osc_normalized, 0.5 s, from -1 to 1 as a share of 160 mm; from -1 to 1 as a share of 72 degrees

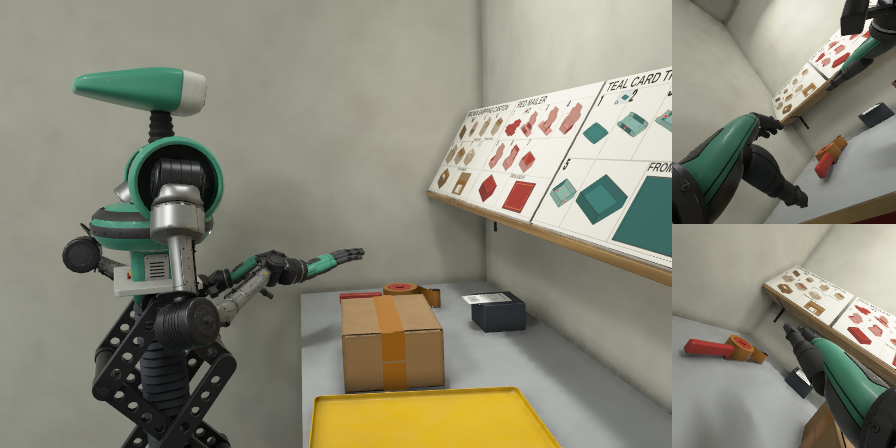R 438 -52 133, 65 15 -75, 73 16 67, 29, tips 56 104 74, 27 143 97, 4 153 102, -17 145 97, -40 123 85. L 323 155 126, 88 -11 -46, -45 9 -89, 96, tips 15 12 123, 21 -106 124, 4 -107 125, -13 -107 121, -28 -104 102. Base. Camera -99 -1425 503, 36 92 -14, 93 -37 -6

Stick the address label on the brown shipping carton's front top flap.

[0.000, 0.000, 0.000, 0.000, 0.000, 0.000, 0.39, 0.000, 0.000, 0.000, 0.000, 0.000, 0.000, 0.000, 0.000, 0.000, 0.000, 0.000, 0.000, 0.000, 0.000, 0.000, 0.000, 0.000, 0.000, 0.000, 0.000, 0.000, -1.00, 0.000, 0.000, 0.000, 0.000, 0.000, 0.000, 0.000, 0.000, 0.000, 0.000, 0.000, 0.000, 0.000, 0.000, 0.000, -0.033, -0.238, -0.242]
